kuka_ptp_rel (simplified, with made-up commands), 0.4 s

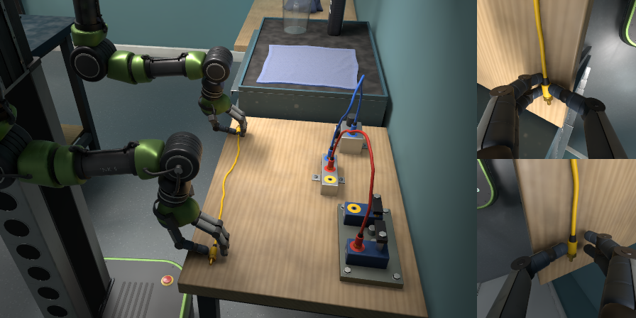R joints -3 -18 113 -5 -111 7, 374 -239 3, 41 -14 -90, 91 -1 42, 26, tips 0 8 136, 12 50 147, -12 51 147. L joints -5 -13 110 -7 -111 0, 410 219 6, 44 7 -90, -90 12 -43, 6, tips 0 -3 137, 12 -27 148, -12 -26 148. Torso joints 746. Base. Camera 491 -807 688, -5 79 -61, 100 6 -1

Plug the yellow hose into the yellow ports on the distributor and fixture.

R: GRIP(31.0)
L: GRIP(0.0)
L: SET_thumb({thumb_x 0.0, thumb_y -8.1, thumb_z -3.6})
L: SET_index({index_x 0.0, index_y -1.1, index_z 0.5})
L: SET_middle({middle_x 0.0, middle_y -0.8, middle_z 1.0})
